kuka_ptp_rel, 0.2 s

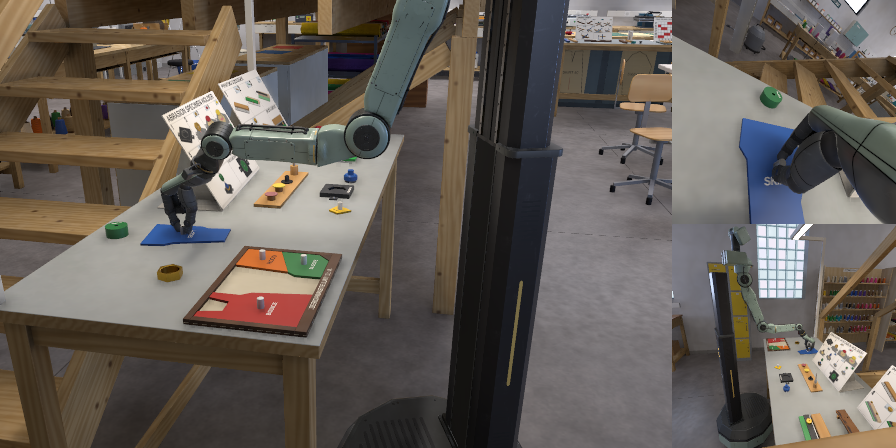R joints 15 13 79 -17 -58 30, 640 -186 27, 0 0 -100, 77 -64 0, 1, tips 20 40 148, 22 68 150, 8 52 81, -13 49 72. Torso joints 817. Base. Camera 473 1267 585, -14 -92 -36, -99 15 0

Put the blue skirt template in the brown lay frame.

GRIP(0.0)
SET_middle({middle_x 0.0, middle_y 0.1, middle_z -2.6})
SET_ring({ring_x 0.0, ring_y 0.3, ring_z -1.9})
